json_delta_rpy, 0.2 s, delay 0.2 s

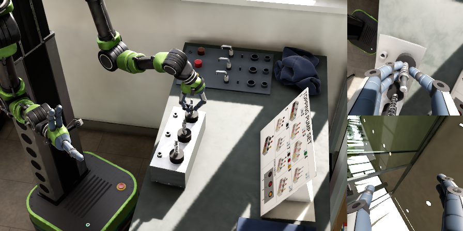R 491 -375 532, 68 -24 69, -65 24 72, 126, tips 0 -75 146, 12 74 147, -12 74 147. L 534 210 167, -4 -2 -100, 88 48 -4, 10, tips 0 15 145, 12 -12 147, -12 -12 147. Base. Camera 1275 -983 1551, -40 58 -71, 84 55 -3

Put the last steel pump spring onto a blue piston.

{"left": {"position": {"x": -9.2, "y": 16.8, "z": 20.0}, "rotation": {"roll": 0.2, "pitch": -0.4, "yaw": 3.0}, "grip": 0.26, "thumb": {"thumb_x": 0.0, "thumb_y": 10.6, "thumb_z": -0.1}, "index": {"index_x": 0.0, "index_y": -11.4, "index_z": -0.1}, "middle": {"middle_x": 0.0, "middle_y": -10.6, "middle_z": -0.1}}}
